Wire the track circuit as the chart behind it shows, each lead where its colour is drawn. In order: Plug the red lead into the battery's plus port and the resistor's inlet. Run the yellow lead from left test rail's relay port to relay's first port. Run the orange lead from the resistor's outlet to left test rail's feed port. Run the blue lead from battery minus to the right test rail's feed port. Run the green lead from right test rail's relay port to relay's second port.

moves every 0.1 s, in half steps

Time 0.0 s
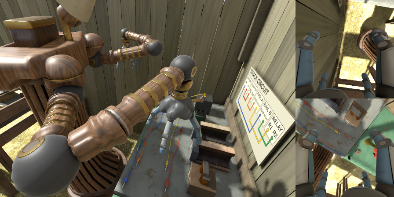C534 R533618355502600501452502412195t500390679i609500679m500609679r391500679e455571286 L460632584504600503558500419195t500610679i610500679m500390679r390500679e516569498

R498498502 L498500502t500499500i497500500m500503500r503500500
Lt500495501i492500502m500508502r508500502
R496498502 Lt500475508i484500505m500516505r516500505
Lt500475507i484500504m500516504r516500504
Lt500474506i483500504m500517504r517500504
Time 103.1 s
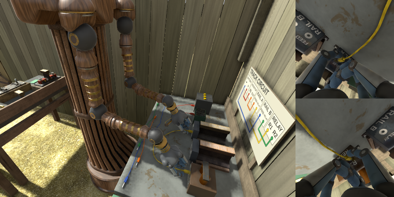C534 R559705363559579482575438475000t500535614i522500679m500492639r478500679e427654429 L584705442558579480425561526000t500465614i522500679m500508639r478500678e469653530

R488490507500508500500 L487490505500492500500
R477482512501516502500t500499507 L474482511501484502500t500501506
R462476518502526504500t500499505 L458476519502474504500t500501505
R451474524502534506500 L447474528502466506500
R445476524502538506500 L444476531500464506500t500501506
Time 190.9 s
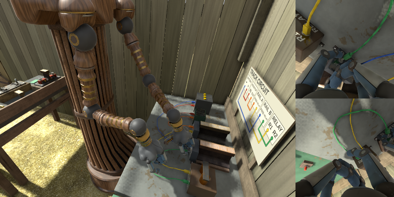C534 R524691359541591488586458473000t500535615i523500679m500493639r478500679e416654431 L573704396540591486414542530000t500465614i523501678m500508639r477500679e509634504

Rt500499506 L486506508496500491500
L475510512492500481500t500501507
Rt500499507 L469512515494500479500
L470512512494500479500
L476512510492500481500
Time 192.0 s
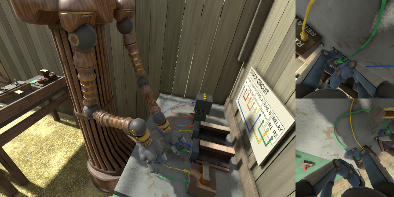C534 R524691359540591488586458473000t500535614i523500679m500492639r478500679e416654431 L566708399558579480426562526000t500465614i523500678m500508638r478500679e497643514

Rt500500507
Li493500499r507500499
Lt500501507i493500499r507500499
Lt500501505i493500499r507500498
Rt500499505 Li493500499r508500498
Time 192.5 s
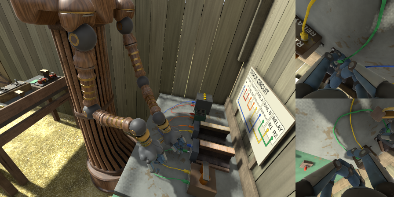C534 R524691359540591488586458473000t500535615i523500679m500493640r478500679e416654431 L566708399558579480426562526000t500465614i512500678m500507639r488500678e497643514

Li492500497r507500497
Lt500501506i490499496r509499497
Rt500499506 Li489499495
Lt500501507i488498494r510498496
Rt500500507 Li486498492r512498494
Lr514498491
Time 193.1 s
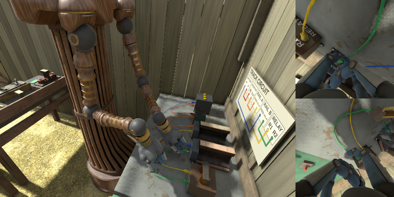C534 R523691359541591488586458473000t500535615i523500679m500492639r478500679e416654431 L565708399558579480426562526000t500465614i511500679m500508639r490500679e497643514

Lr514499491
Rt500499507
Rt500499505 L501494502
L502490499
L504490498
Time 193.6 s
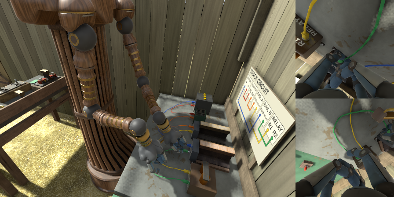C534 R524691359540591488586458473000t500535615i523500679m500493640r478500679e416654431 L566707399558579480426562526000t500465615i511500679m500508639r490500679e497643514

Rt500499506 L504492498
L503494501
Rt500499507
hold
hold
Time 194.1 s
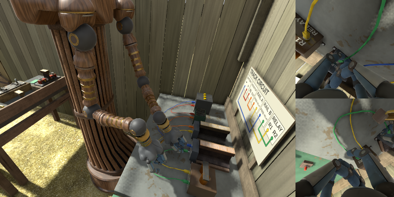C534 R524691359541591488586458473000t500535615i523500679m500493639r478500679e416654431 L566706398558579480426561526000t500465615i511500679m500508639r490500679e497643513

L506496500
Rt500499505 L510496498
L514494498
L518494497
Rt500499506 L520494496
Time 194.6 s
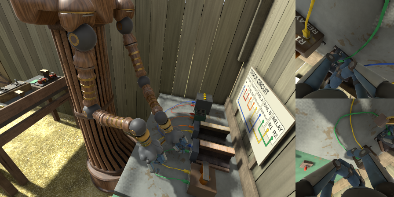C534 R523691359541591488586458473000t500535614i523500679m500492639r478500679e416654431 L568706397558579480425561526000t500465614i511503679m500508639r489502679e499642512

L522492495
Rt500500507 L526494494i492496496r507496496
L530494494i489491493r512491493
L530494494i486489491r514490491
L521496494t500501505i486490491r514490491
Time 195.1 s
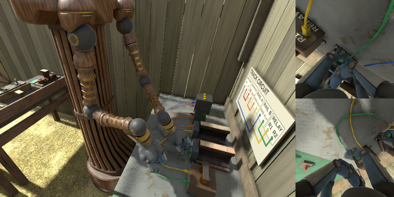C534 R523691359540591488586458473000t500535615i523500679m500493640r478500679e417654431 L572705397557580480425561526000t500465615i510504678m500508639r489504678e501640510

Rt500499505 L510496498
L501496502i486490491r513490493
L493498505
Rt500499506 L489498505
L493494503
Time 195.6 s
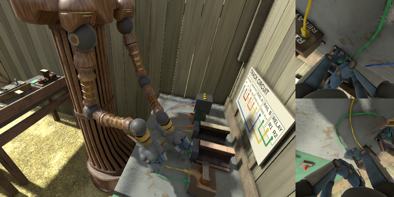C534 R524691359540591488587458473000t500535614i523500679m500492639r478500679e417654431 L570706397558579480425561526000t500466614i511497678m500508638r489497678e500641511

Rt500500507 Lt500500508i490504496r510504496
Li488508494r510507496
Li488510493r511508495
Rt500499507 L497500503i507504501r493504501
Rt500499505 Lt500501506i507500501r493500501
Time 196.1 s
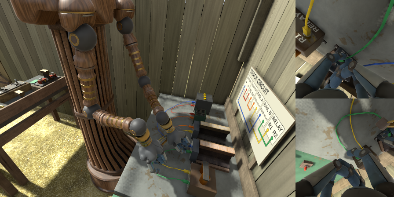C534 R524691359540591488586458473000t500535615i523500679m500493640r478500679e416654431 L570705397558579480426562526000t500465615i511504678m500507639r486504679e500641511

Lt500501505i507495501r493496501
Li507495500r493495500
Rt500499506 Lt500501506i507498501r493497501
Li506500500r495500500
Rt500499507 L499498503t500500507r499500499
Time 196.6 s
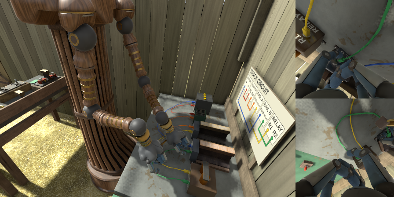C534 R524691359540591488586458473000t500535614i523500679m500492639r478500679e416654431 L570706397558579480426562526000t500465614i521499679m500508639r477500680e499641512

hold
Lr501500499
Li500501500
Rt500499505m500493489 Lt500501506
Lt500501505
hold
Rt500499506 L497496503t500501506
L483486507501500502500
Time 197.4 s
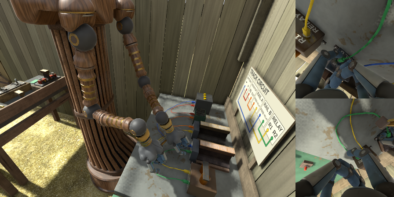C534 R524691359540591488586458473000t500535614i523500679m500492639r478500679e416654431 L570705397558579480426562526000t500465614i522500679m500508639r478500679e499641512

Rt500500507 L467474514502500506500t500501507
L447460519503500507500e491508515
L434450523504500509500
L428446525505500511500
Rt500499505 L428446525505498513500t500501505
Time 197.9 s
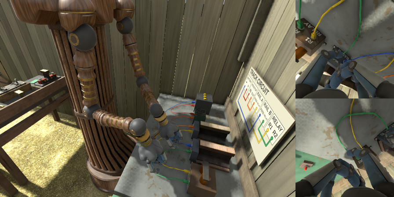C534 R523691359541591488586458473000t500535615i523500679m500493640r478500679e416654431 L555695402552583481421555528000t500465615i522500679m500508639r478500679e494645517

L428448525505498513500
L430450524505500511500
Rt500499506 L439458520505500511500t500501506
L448468517505498511500t500500507
Rt500500507 L466476512506498509500
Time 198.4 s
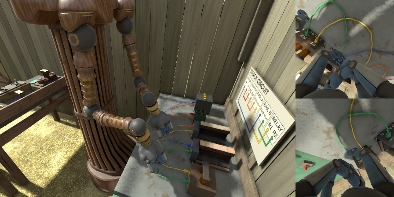C534 R523691359541591488586458473000t500535614i523500679m500492639r478500679e416654431 L537683408543589484416545529000t500465614i522500679m500508639r478500679e490647518

L480484508505500507500
L491492504
Rt500499507 L496496502
Rt500499505 Lt500501505
hold
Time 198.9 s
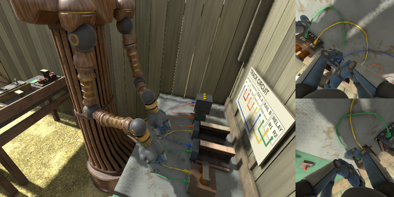C534 R524691359540591488586458473000t500535615i523500679m500493640r478500679e416654431 L535681409540591486414542530000t500465614i522500679m500508639r478500679e490646517

hold
Rt500499506 Lt500501506
hold
Rt500499507 Lt500500507
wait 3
Rt500499505 Lt500501506
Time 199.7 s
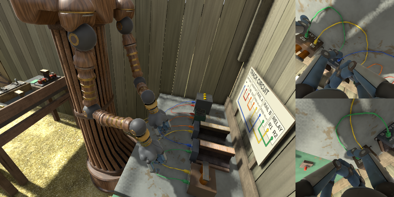C534 R524691359540591488586458473000t500535615i523500679m500493640r478500679e416654431 L535681408540591486414542530000t500465615i522500679m500507639r478500679e490646517

Lt500501505
hold
Rt500499506 Lt500501506
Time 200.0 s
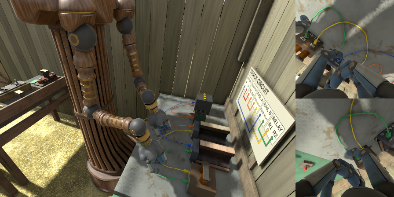C534 R524691359540591488586458473000t500535614i523500679m500492640r478500679e416654431 L535681408540591486414542530000t500465614i522500679m500508639r478500679e490646517

hold
Rt500500507 Lt500501507
hold
hold
hold
Rt500499505 Lt500501505
hold
hold
Rt500499506 Lt500501506
Lt500500507
Rt500499507
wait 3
Rt500499505 Lt500501505
hold
hold
Lt500501506
Rt500500507
done
